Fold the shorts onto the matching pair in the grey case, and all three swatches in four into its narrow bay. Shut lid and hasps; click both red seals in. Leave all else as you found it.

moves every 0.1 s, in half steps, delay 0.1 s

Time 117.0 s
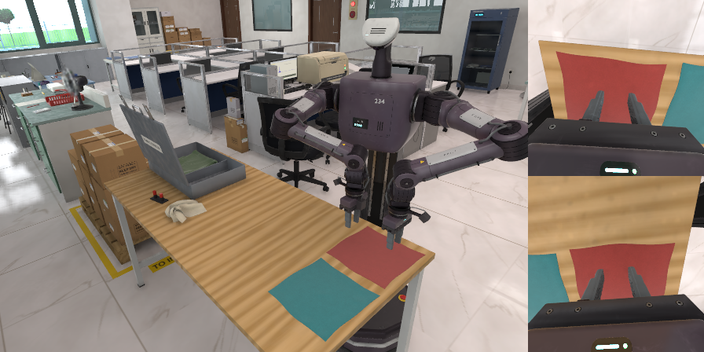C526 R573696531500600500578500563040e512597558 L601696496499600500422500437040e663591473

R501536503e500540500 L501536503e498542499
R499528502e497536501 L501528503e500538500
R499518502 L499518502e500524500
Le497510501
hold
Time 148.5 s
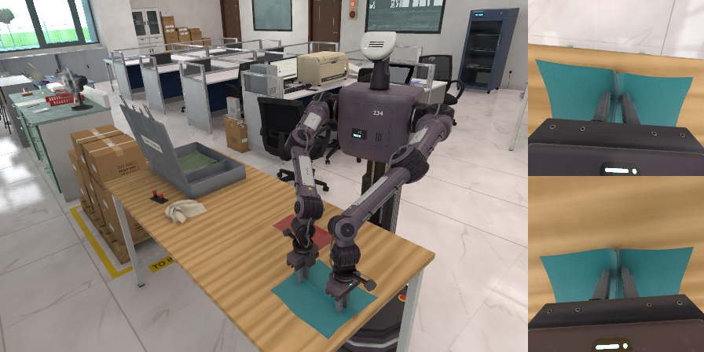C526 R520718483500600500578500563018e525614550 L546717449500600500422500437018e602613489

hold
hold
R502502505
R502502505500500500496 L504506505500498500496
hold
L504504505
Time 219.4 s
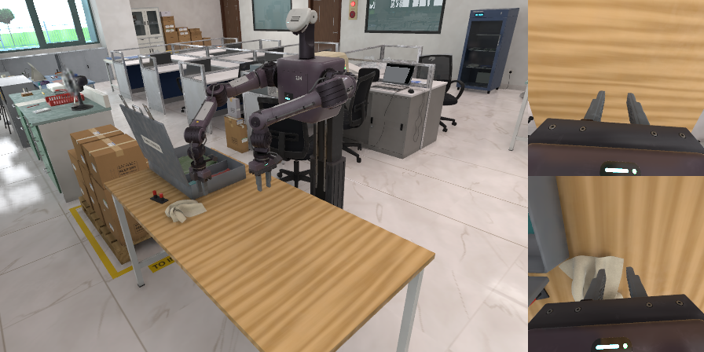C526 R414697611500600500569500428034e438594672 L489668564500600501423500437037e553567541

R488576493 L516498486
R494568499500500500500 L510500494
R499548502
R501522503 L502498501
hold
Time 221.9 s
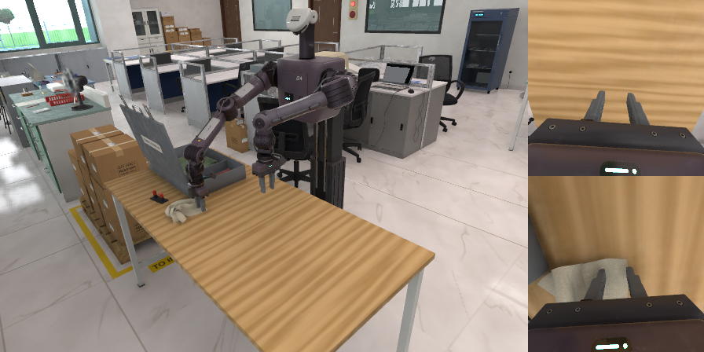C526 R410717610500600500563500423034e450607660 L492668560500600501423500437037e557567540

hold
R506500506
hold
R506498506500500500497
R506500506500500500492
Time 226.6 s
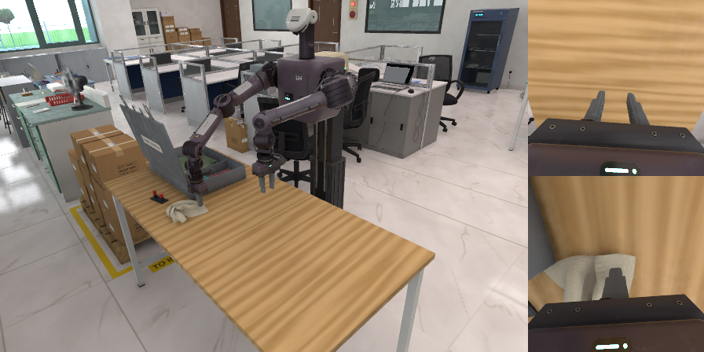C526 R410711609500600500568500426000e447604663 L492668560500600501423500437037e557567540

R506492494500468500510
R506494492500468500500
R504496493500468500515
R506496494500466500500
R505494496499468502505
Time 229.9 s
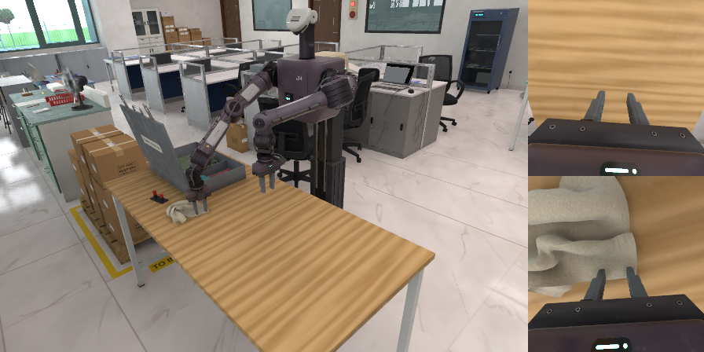C526 R411717603501600500587499549035e457608651 L492668560500600501423500437037e557567540

R503500506
R505500507
R505500507
hold
hold
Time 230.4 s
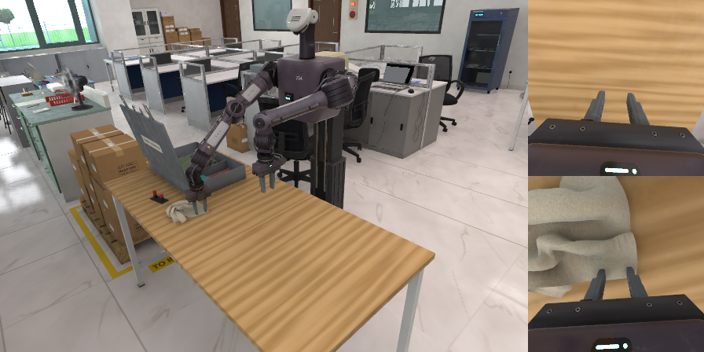C526 R411718603500600500587500549035e459609651 L492668560500600501423500437037e556567540

hold
R505502507500500500493
hold
R507500508
R505500507500500500504
hold
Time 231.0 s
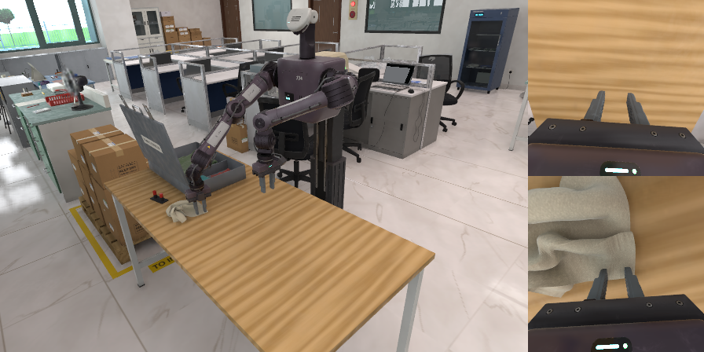C526 R411718603500600500587500549028e459609651 L492668560500600501423500437037e556567540

hold
R507500508500500500496
L501498503
R507500508500500500495
hold
hold
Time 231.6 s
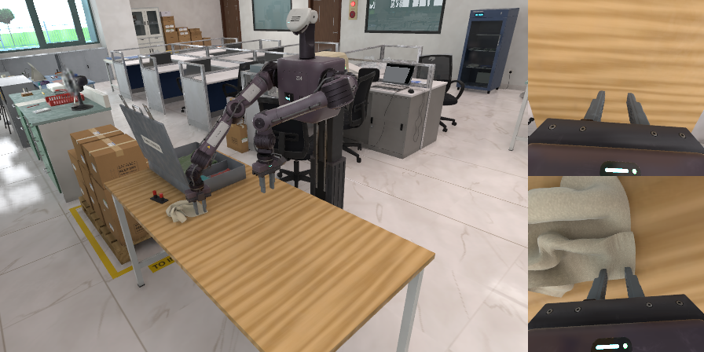C526 R411718603500600500587500549024e459609651 L492668560500600501423500437037e556567540

R504500509
R504500509500500500494
hold
R507502508
hold
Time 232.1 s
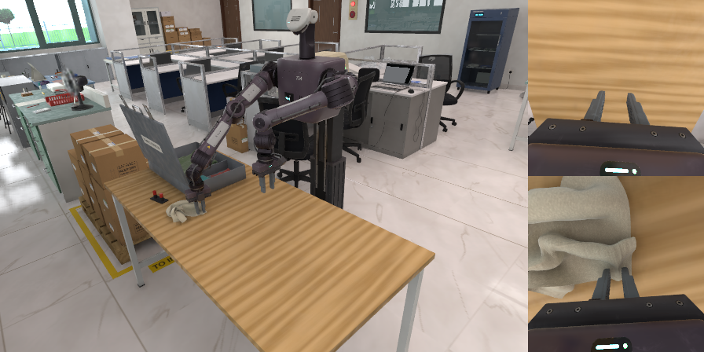C526 R411718603500600500587500549018e459609651 L492668560500600501423500437037e557567540

R507502508498500499495
hold
R506500510501500498500
hold
R505502507500500500496
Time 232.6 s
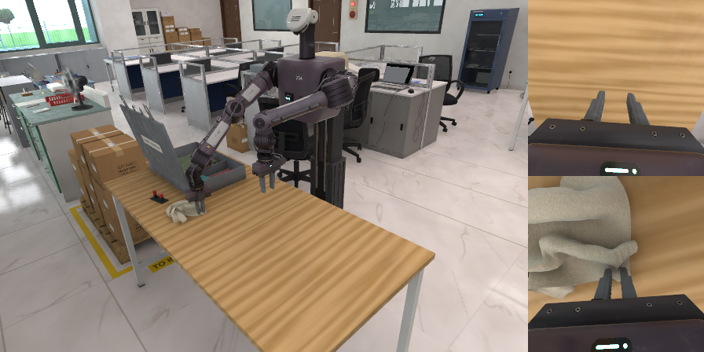C526 R411718603500600500587500549014e459609651 L492668560500600501423500437037e556567540

hold
hold
hold
R507500508500500500497
R507502508
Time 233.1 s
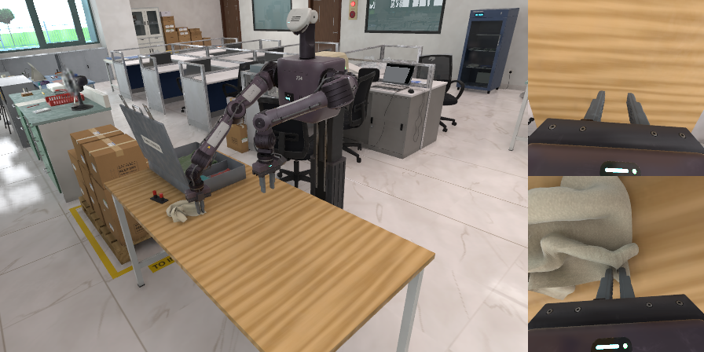C526 R410718603500600500587500549010e459609650 L492668560500600501423500437037e556567540

hold
hold
R506502510500500500495
hold
hold
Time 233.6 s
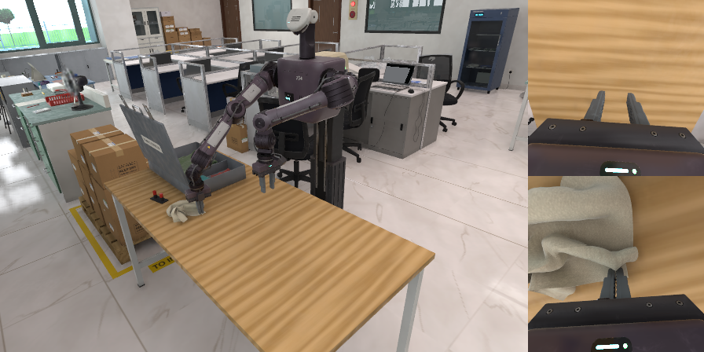C526 R411718603500600500587500549002e459609651 L492668560500600501423500437037e556567540

hold
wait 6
R514492507 L497500501
R524480506 L496500498
R531466501 L495498497498500499500
R539458498 L495498497
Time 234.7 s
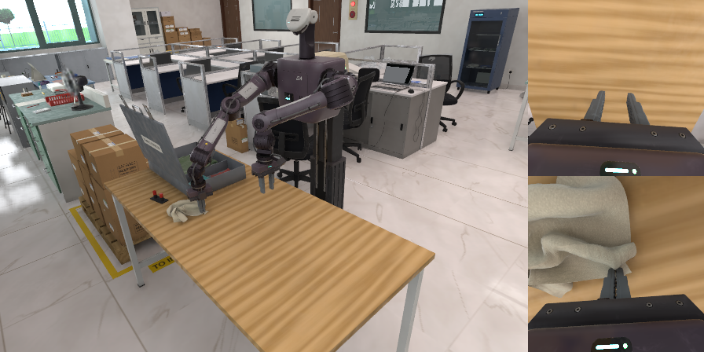C526 R413715603500600500587500549002e454605653 L492668560500600501423500437037e556567540

R545460501 L495498497
R546468502501502498500 L495498497
R548474503 L495498497
R550480504501504498500 L496500495
R554482506500504500500 L496500495
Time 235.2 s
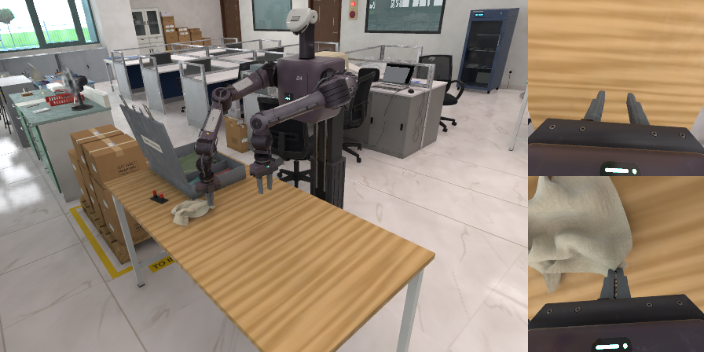C526 R425706602500600500588500548002e444596661 L490668558500600500423500437037e555567541

R554482508500504500500 L495498497
R556484509500504500500 L496498498
R558486510500504500500 L497498496499500502500
R557488512500504500500 L497498496
R557488512501504498500e498496504 L497498496
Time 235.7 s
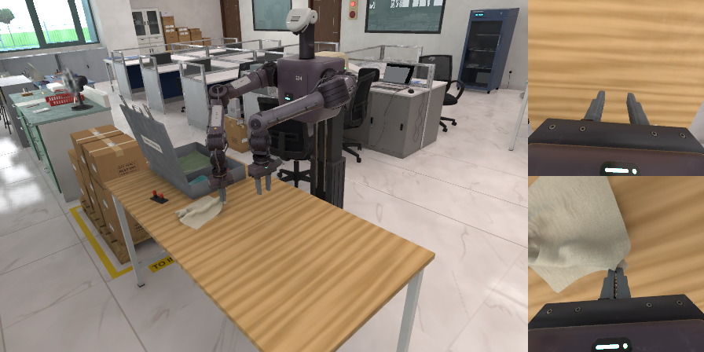C526 R440702604500600500590500544002e441593666 L488668557500600500423500437037e554567541

R558492515501504498500e499496502 L495498497
R555494516500504500500 L494500499
R553496519 L493500501
R552498521 L491498500
R554500522500502500500 L489498499
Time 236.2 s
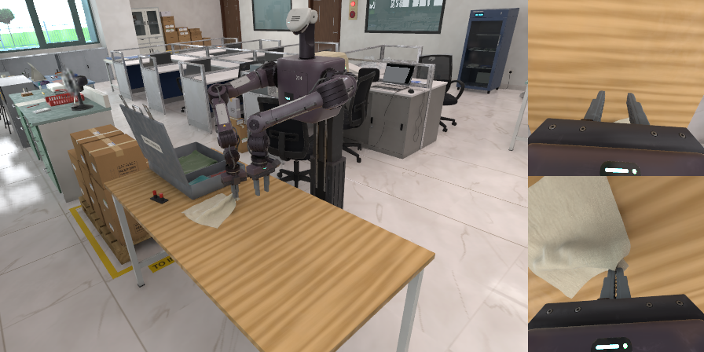C526 R455701607500600500591500541002e440593669 L486668556500600500423500437037e553567541

R554500522 L489500499
R552500521 L489502499
R552502521 L488504501
R552504521e506508494 L486504501
R552504521e505504491 L484504501
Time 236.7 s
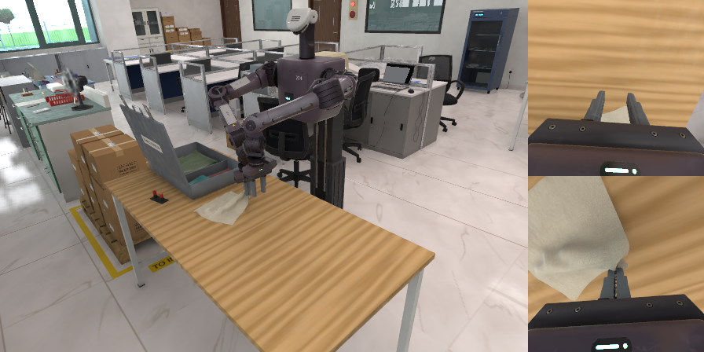C526 R470701613500600500591500541002e440595670 L483669555500600500423500437037e550568542

R552504521 L486504501
R551504523 L485504503
R551506523 L481504501
R550508522 L481504501
R549512524 L479504505
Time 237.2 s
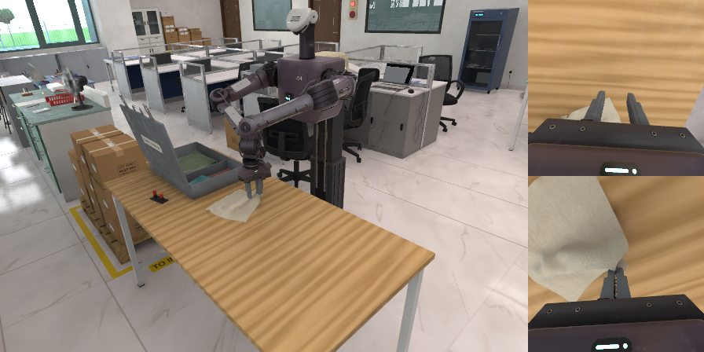C526 R484703618500600500591500541002e442598668 L478671555500600500423500437037e545569544

R549516524 L477506508
R545522522 L474508511
R542526522 L474506511e464502521
R537522520 L476504510e470504518
R528516515 L482502509e476506515
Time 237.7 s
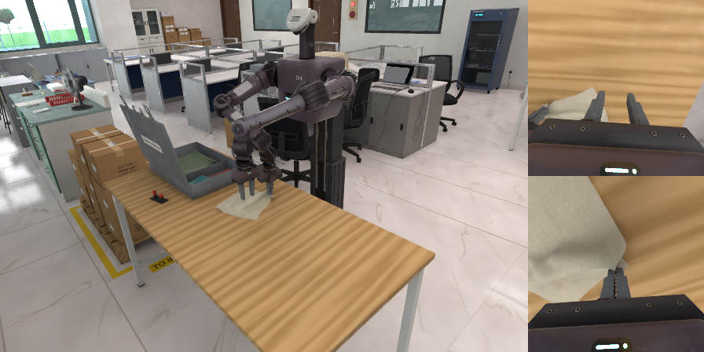C526 R496709624500600500591500541002e445605666 L471673557500600500423500437037e538571548

R514508507 L492502507
R504502505
hold
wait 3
R499498502
R498498504
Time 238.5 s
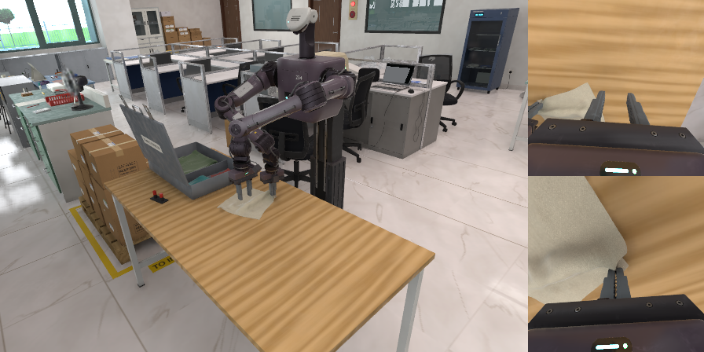C526 R499711625500600500591500541002e447607665 L469673557500600500423499437037e536571549

hold
R501500503
hold
hold
R506502501500492500500
R513506500500484500500
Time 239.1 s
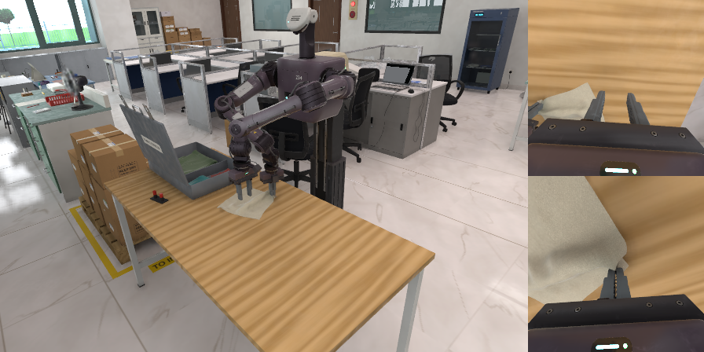C526 R498711625500600500591500541002e446607666 L469673557500600500423499437037e536571549

R520508501500478500500
R522510501500472500500
R525512500498468499500e512498477
R524510501498468499500
R524508501500470500500
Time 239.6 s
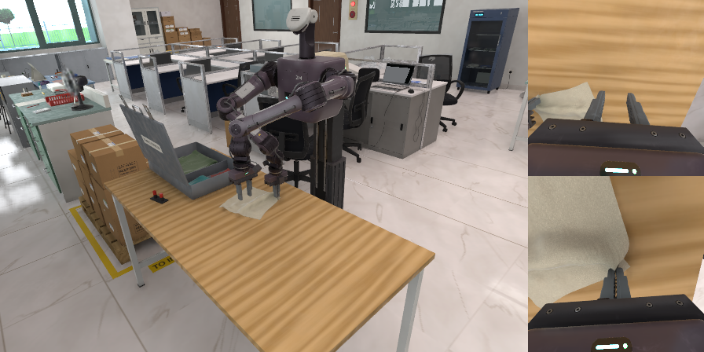C526 R504714625500600500578500563002e449607661 L469673557500600500423499437037e536571549

R522508501500470500500
R520506501500474500500
R514502503500482500513
R511498506500490500500
R507496508500496500528
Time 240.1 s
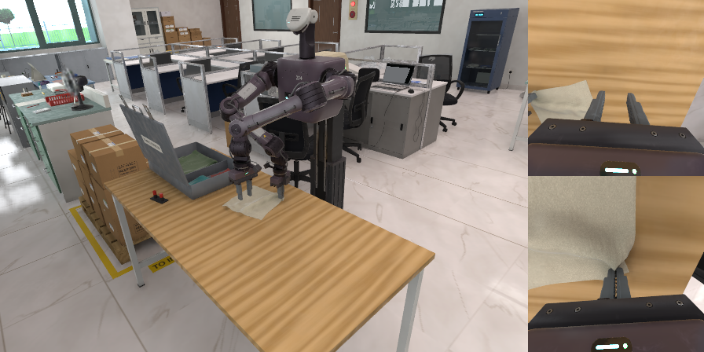C526 R509715625500600500562500579002e453608656 L469673557500600500423499437037e536571549

R505494512
R506490514500500500538
R509484514
R505478512
R502468508
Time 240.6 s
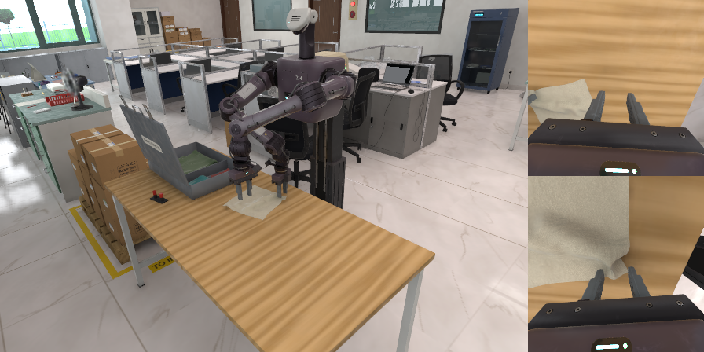C526 R511713628500600500561499579040e452607657 L469673557500600500423499437037e536571549

R499462506
R500474504
hold
hold
hold
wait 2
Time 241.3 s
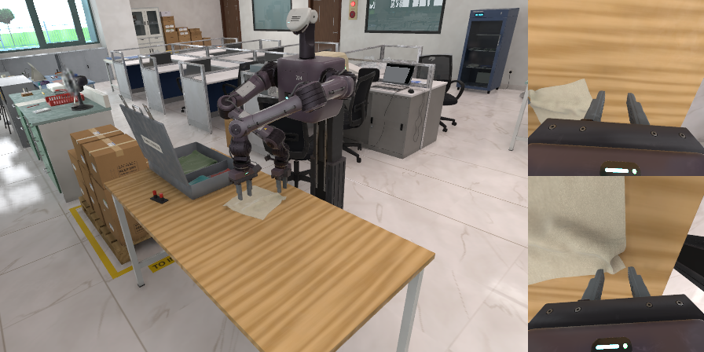C526 R510707629500600500561499579040e451604657 L469673557500600500423499437037e536571549

R503500504
Re500494496
hold
hold
R490482506 L506498506500496500500
R476464512500498500500 L510498510500492500500
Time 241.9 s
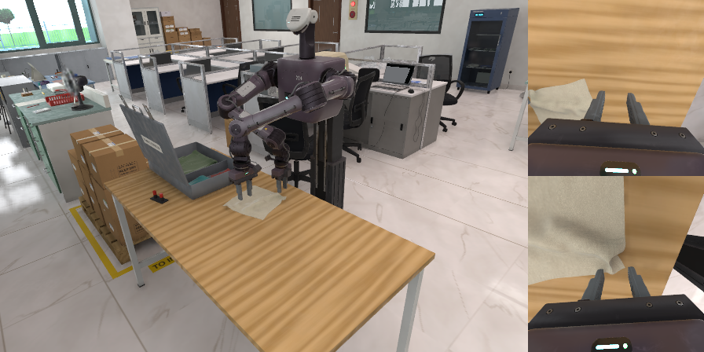C526 R510707629500600500561499579040e451604657 L469673557500600500423499436037e536571549

R462450516499496502500 L517498516500490500500
R453442520499494502500 L520498522498486499503
R447442519498494499500 L521498529499484497500
R442446519500494500500 L521498534501486498500
R441452516500496500500 L521498536500486500500
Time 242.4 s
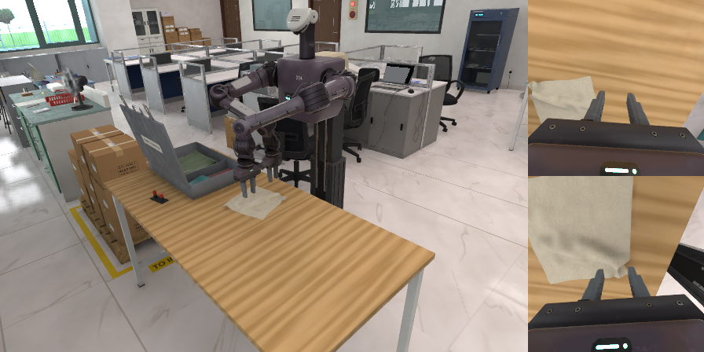C526 R498692633500600499557500582040e441593665 L473673563501600500431500428040e538572548

R439458513500496500500e471450555 L525500538500488500500
R437464512 L524500544500490500500
R435464511 L523498551500492500500
R429466510500498500500 L524498558500492500500
R426468508 L523498564500492500500e491504504
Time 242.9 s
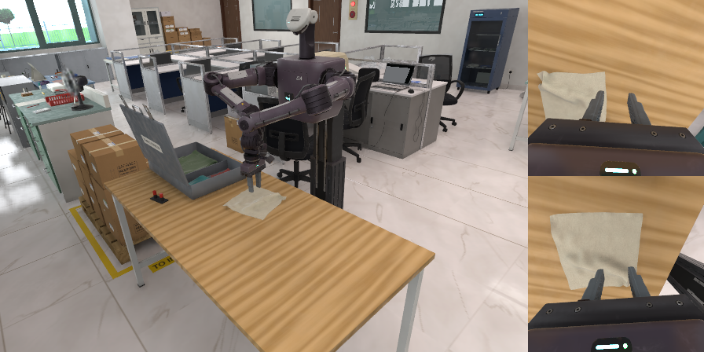C526 R480681637500600499555500583040e434580682 L479673574500600500439500421040e540573546

R424472507500498500500 L522498573500492500500e484504509
R423474504e497472548 L524498578500494500500e478506511
R419478503 L524500583500494500500e474512515
R420482501501498503500 L524500583500492500500e467510519
R432488500 L522500573500494500500
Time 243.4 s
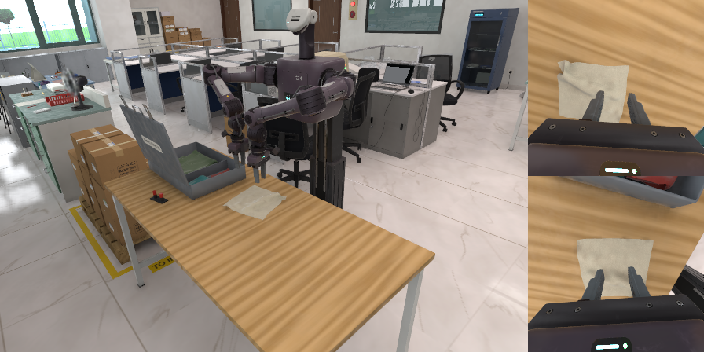C526 R458674638500600499554500584040e432572698 L486673595500600499445500417040e536575549

R449492498 L516498556500496500500
R475498500500500500500 L509500530
hold
hold
R504498497
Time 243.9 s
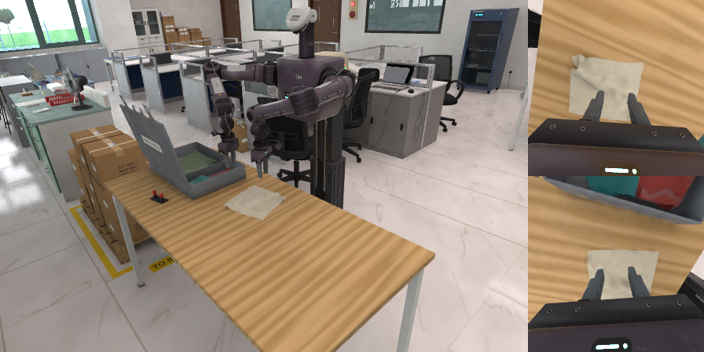C526 R448673638500600500553500585040e432570702 L488673605500600499447499415040e531577553

hold
hold
R503498499
hold
hold
R513514500 L511516506
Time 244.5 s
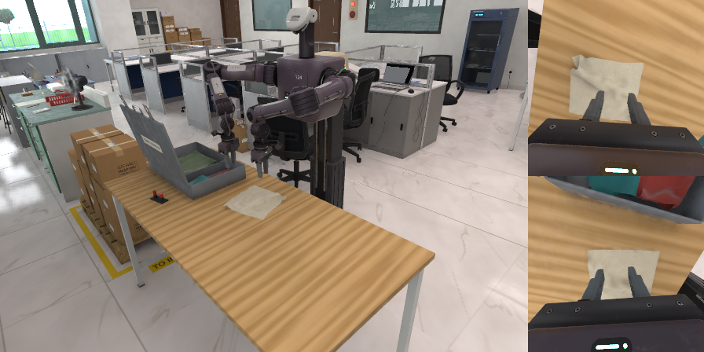C526 R448673638500600500553500585040e432570701 L488673605500600499447500415040e531577553

R524534501500502500500 L517536511502502501500
R531554501500506500500 L521554516502504501500
R536566501500506500500 L523566517500506500500
R536572501500506500500 L522572518500506500500e488538514
R530574500500506500500 L520574517500506500500
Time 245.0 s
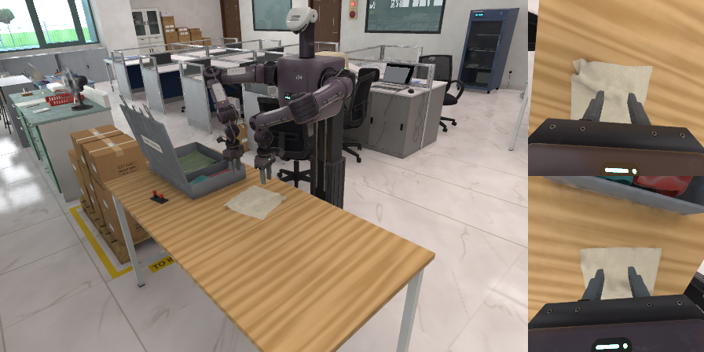C526 R454684638500600500556500583040e432577697 L492684608501600500445500417040e530584554

R525574500500506500500e506544467 L516574513502508501500
R522574498500506500500e508542468 L510574510502506501500
R516574495e511548470 L508576506499504502500
R514572496499504502500e512546473 L506574506
R511560497e512538477 L504560505502502501500
